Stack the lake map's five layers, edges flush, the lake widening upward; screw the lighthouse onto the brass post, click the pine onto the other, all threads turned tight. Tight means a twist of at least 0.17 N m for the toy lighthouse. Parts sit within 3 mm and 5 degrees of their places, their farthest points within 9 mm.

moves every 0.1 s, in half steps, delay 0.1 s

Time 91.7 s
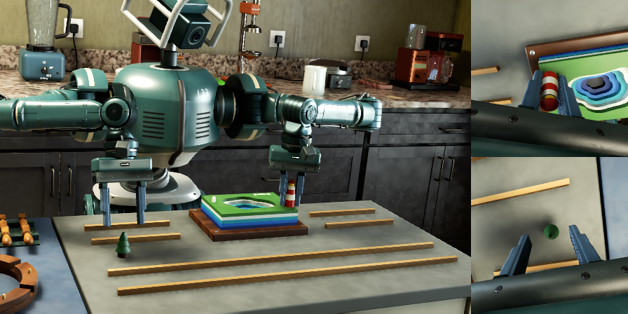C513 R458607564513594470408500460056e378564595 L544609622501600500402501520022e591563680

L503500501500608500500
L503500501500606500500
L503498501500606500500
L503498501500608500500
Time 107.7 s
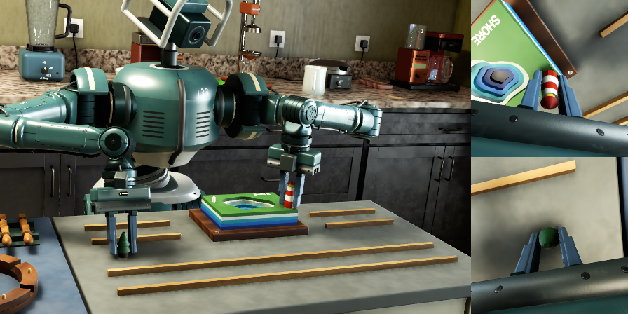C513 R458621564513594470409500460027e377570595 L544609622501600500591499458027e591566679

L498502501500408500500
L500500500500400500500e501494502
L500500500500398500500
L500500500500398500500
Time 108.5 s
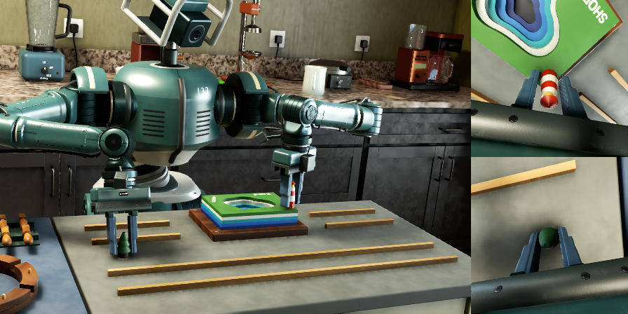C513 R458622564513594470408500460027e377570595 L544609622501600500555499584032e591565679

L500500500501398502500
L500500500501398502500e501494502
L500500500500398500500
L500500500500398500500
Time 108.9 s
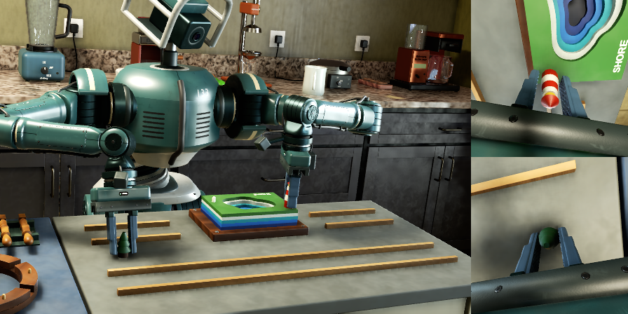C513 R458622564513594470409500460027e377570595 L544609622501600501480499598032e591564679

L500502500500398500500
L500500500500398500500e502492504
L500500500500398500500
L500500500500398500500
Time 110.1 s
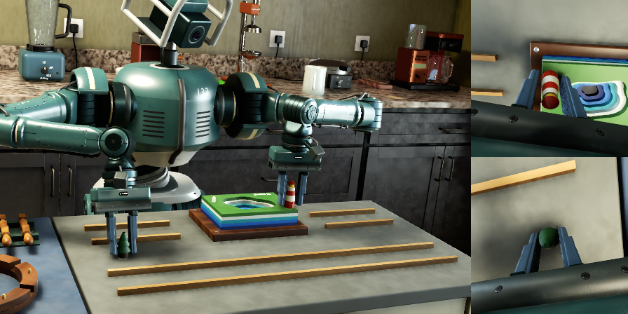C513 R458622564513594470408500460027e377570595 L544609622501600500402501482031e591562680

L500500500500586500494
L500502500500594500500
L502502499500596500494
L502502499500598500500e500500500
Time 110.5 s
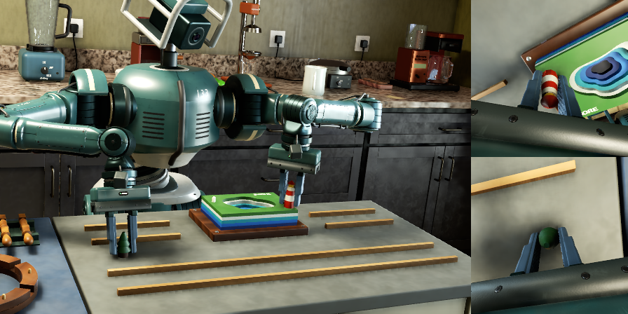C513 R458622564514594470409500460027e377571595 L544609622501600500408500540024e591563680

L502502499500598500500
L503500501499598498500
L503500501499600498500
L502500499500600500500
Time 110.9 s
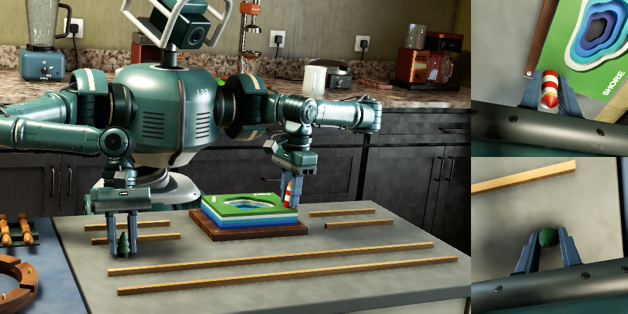C513 R458622564513594470409500460027e377570595 L544609622501600500458500591023e591563680

L499500498500596500500
L499500498500580500500e499498498
L500500500500558500500
L500500500500532500500
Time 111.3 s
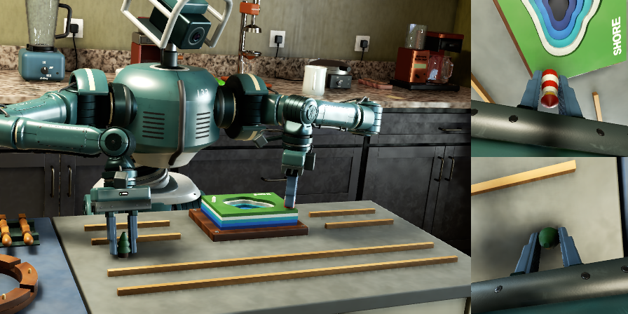C513 R458621564513594470409500460027e377570595 L544609622501600501524499597023e591564679

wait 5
L498500501
hold
hold
L498500501500516500500
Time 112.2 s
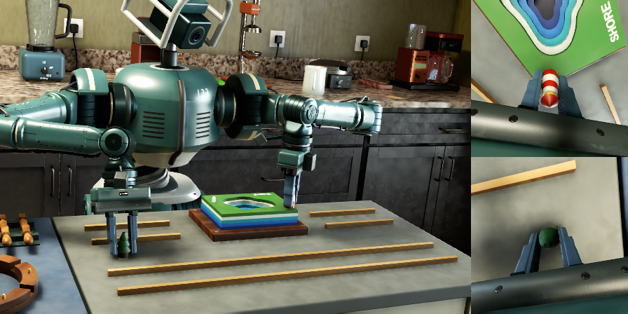C513 R458622564513594470409500460027e377570595 L544609622501600501537499593022e591564679

L498500501500530500500
L499500503500536500500
L501500502500534500500
L501500502500522500500
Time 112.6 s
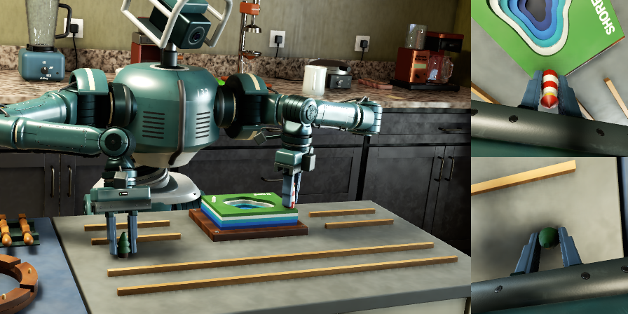C513 R458622564513594470409500460027e377570595 L544609622501600500551499586023e591564679

L500500500500510500500
hold
hold
R500500500500500500490 L501500502500504500523
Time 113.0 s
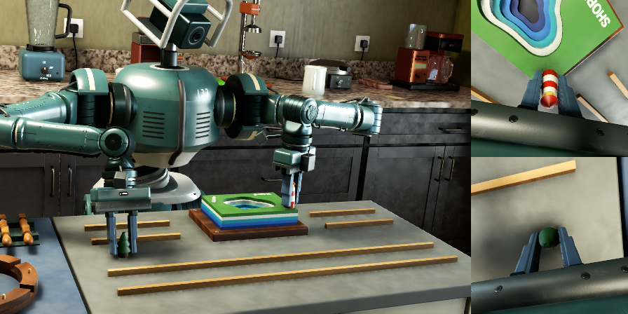C513 R458622564513594470409500460027e377570595 L544609622501600500558499581023e591565679

hold
hold
hold
hold
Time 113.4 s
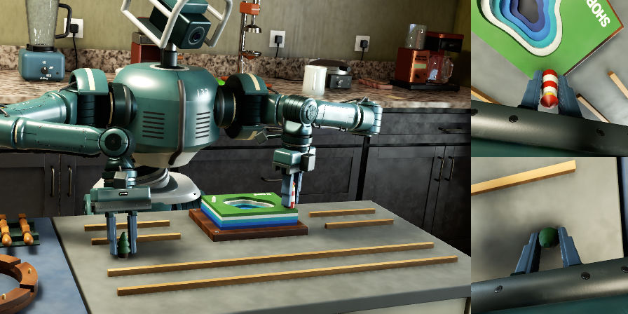C513 R458622564513594470408500460027e377570595 L544609622501600500559499581029e591565679

L500500500
hold
hold
R500496500 L500496500
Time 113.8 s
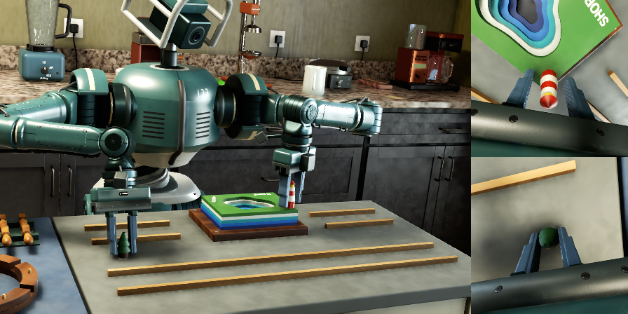C513 R458622564513594470409500460027e377570595 L544609622501600500560499580046e591565679

R500486500 L500486500
R502472504 L500470500
R506460508500496500500 L500454500
R515452522501492502500 L499442503497496499500
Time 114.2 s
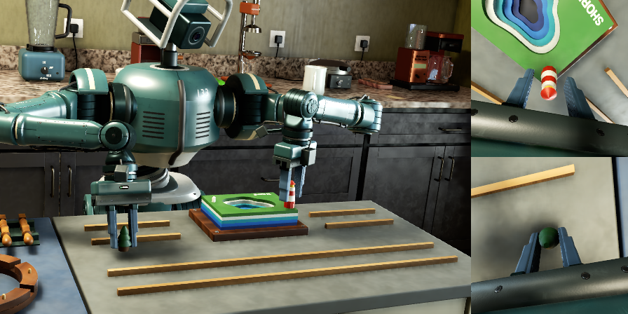C513 R458617565514594470409500459027e377569595 L544604622501600500560499580046e591563679

R526450541501486502500 L499438507495488498500
R539456559501480502500 L499446512488476497500
R547466573501476502500e533476486 L499460516481464498500e506474528
R554474581502474499500 L499476521477454498500
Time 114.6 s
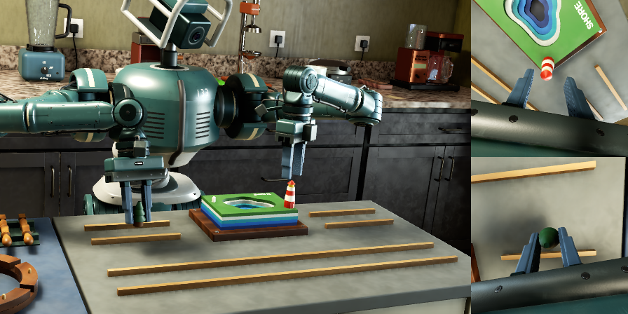C513 R465607575516595472414499448027e381565594 L543592624503600493548505587046e591558680

R556476586502472499500 L499488525474446501500
R556478586501470502500 L499494525476448505500
R557480588501470502500 L499498522480454505500
R557480588502470499500 L499500516485464505500
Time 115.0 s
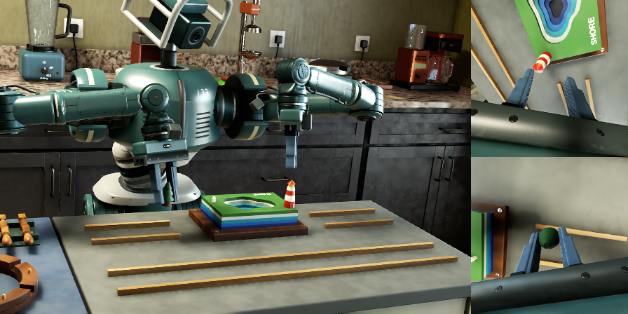C513 R478602594521595476428499431027e392561590 L543589629507597477512522597046e594556689

R556480586501470497500 L498500510491476504500
R555484585501472497500e573478495 L499500507495488503500
R550490578501474497500 L499500503498496501500
R541498565502478499500
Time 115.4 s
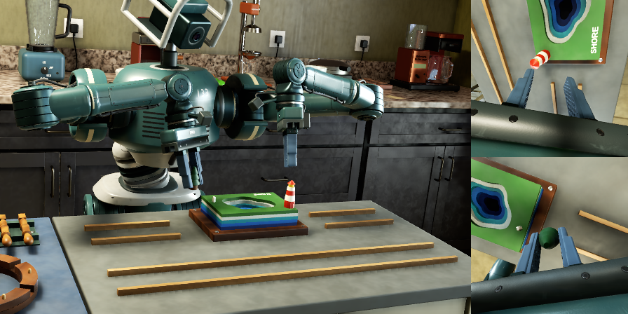C513 R490598613527595482445500417027e408557587 L543589631509595471497529596046e594556693

R530504545500484500500
R519508526499490498500
R508510512
R502508504
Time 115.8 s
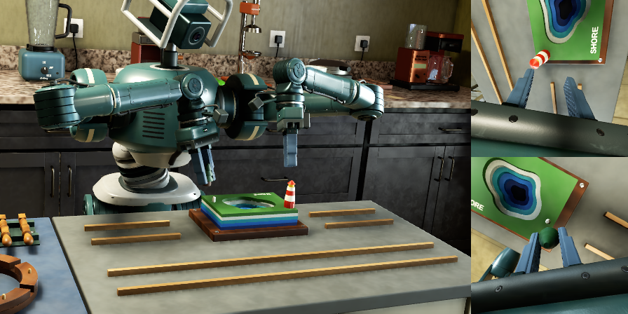C513 R496599622529594485454500411027e419556588 L543589631509595471497529596046e594556693

R500504500
hold
hold
R504502498
R509504496
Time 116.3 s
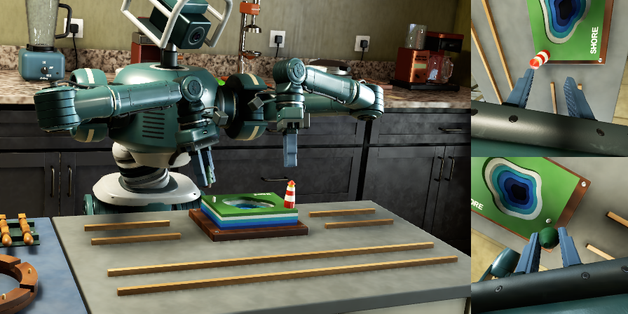C513 R496600622529594485454500411027e419556587 L543589631509595472497529596046e594556693

R516508492
R519512489500498500500
R517514490
R512514492
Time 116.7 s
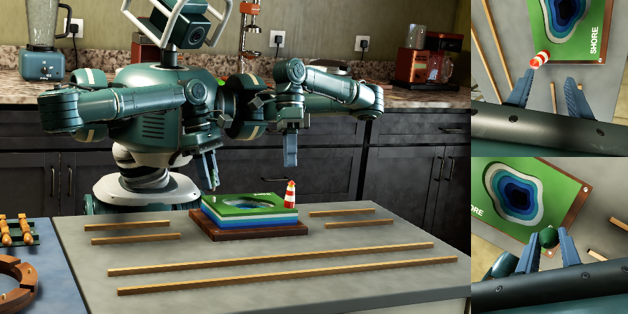C513 R499602621529594485455500411027e421557587 L543589631509595472497529596046e594556693

R507514497
R502512499
R500512500
R500510500
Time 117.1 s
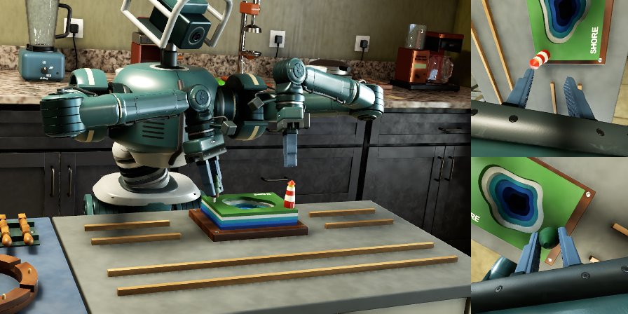C513 R501605620529594485455500411027e422559587 L543589631509595472497529596046e594556693

R500508500
hold
hold
R500500500
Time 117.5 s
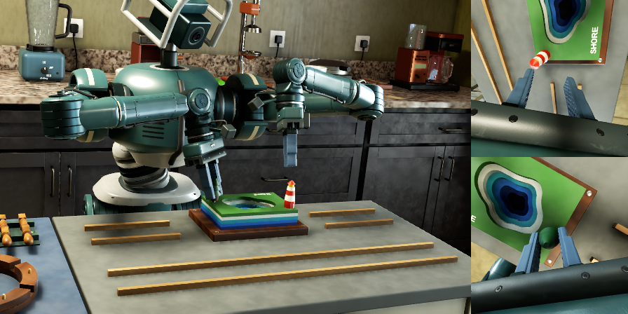C513 R501606620529594485455500411027e422560587 L543589631509595472497529596046e594556693

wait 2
R500502500
R500506500
R500512500
R500514500
R500518500
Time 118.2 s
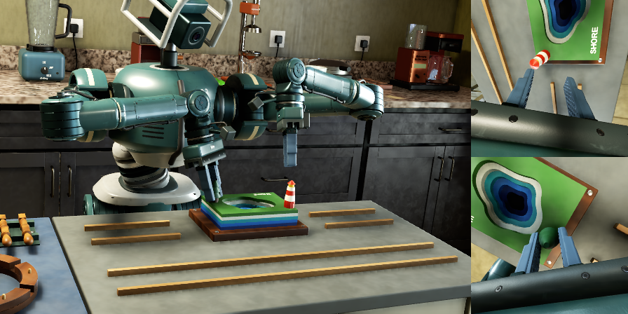C513 R501607620530594485455500411027e422561587 L543589631509595471497529596046e594556693

R500524500 L502502499
R500528500
R500530500
hold
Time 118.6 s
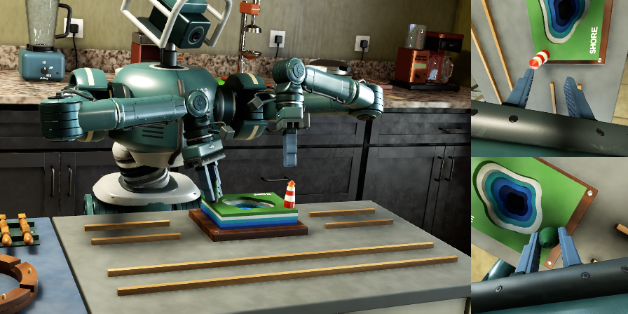C513 R501607620531594484455500411027e422561587 L543589632509595471497529596046e594556693

hold
R500528500
R500526500
R500520500
R500512500
R500506500
R500500500
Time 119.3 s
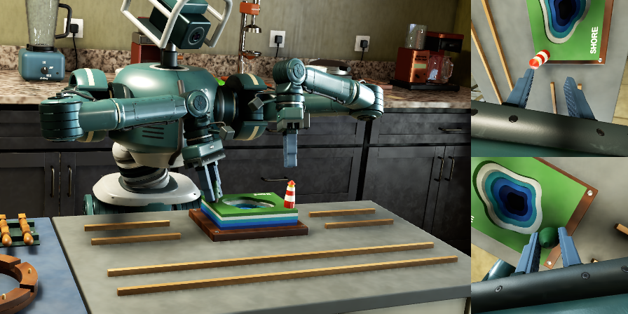C513 R501607620530594485455500411027e422561587 L543589631509595471497529596046e594556693

R500496500
R502494499
hold
hold
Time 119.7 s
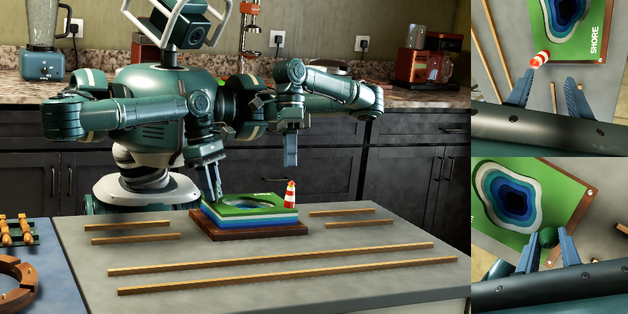C513 R501607620529594485455500411027e422561587 L543589631509595472497529596046e594556693

R500494500500500500525
hold
R500496500
hold
hold
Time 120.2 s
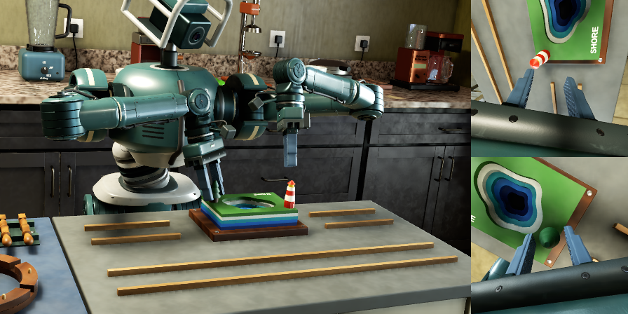C513 R501607620529594485455500411051e422560587 L543589631509595471497529596046e594556693

hold
R500496500
R500490500
R498476501
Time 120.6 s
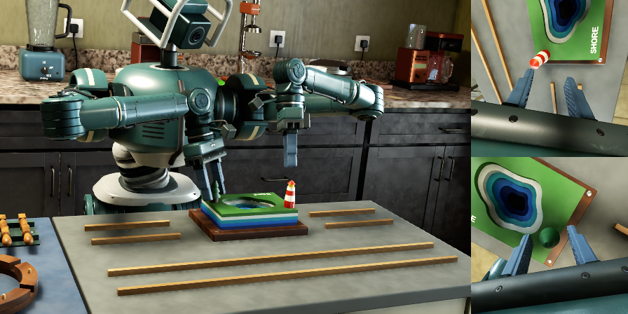C513 R501606620529594485455500411052e422560587 L543589631509595472497529596046e594556693

R496462502
R489450505
R476442511501500502500
R460444519502500504500
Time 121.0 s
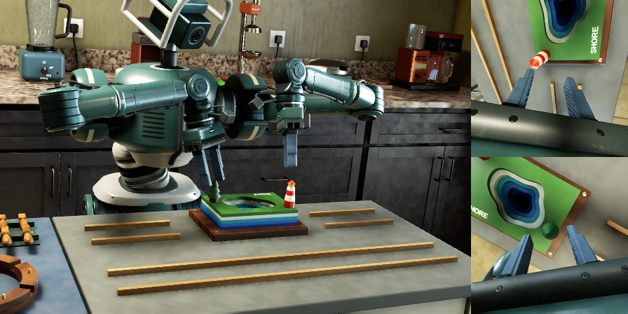C513 R498595621529595485455500411052e421554588 L543589631509595472497529596046e594556693

R442452527503502505500
R430460535503502507500e461464505
R423466538503500507500e457468507
R425472538503500507500
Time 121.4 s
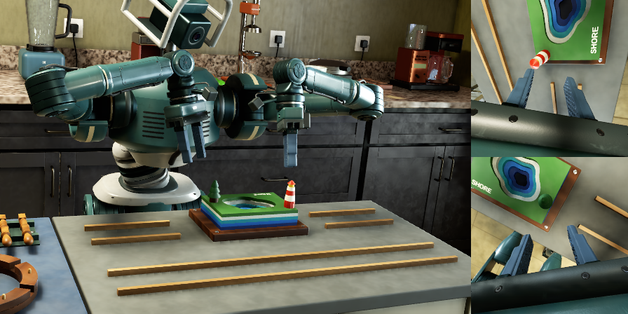C513 R484585629525596487454500411052e413547589 L543589631509595471497529596046e594556693

R433480532505500506500
R451486523504500505500
R469492514502502504500
R484498508
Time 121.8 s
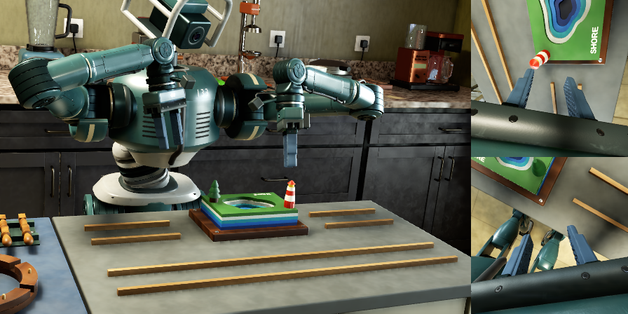C513 R473582634522597489454501411052e407545590 L543589631509595472497529596046e594556693

R495500503501500502500
R498500501
hold
hold
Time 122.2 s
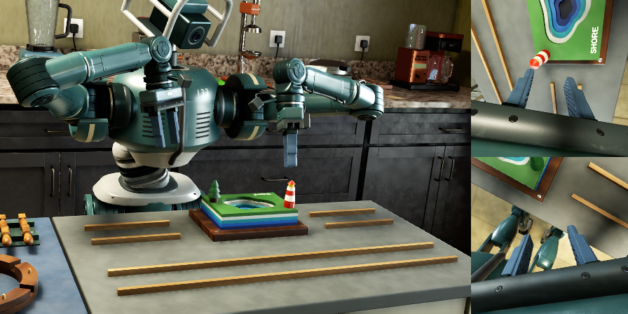C513 R472581634521597490454501411052e406544590 L543589631509595472497529596046e594556693

hold
hold
hold
hold
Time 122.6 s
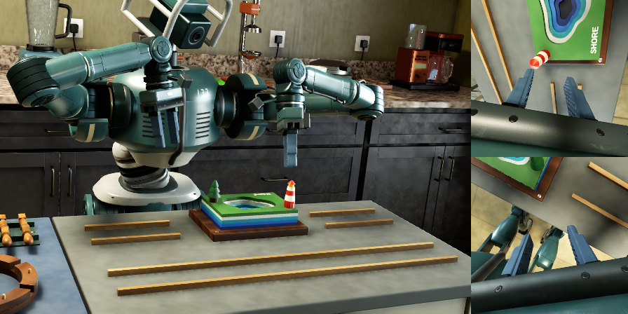C513 R472582634521597490454501411052e406544590 L543589631509595472497529596046e594556693

hold
hold
hold
hold
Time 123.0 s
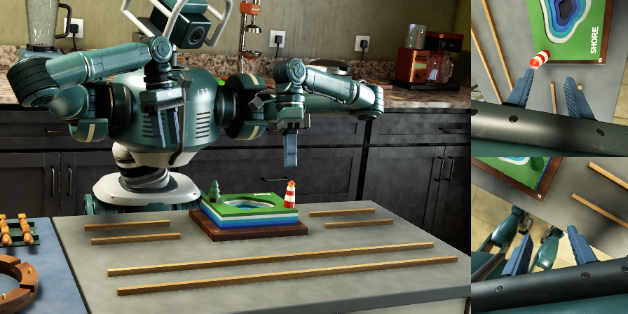C513 R472582634521597490454501411052e406544590 L543589631509595472497529596046e594556693

done
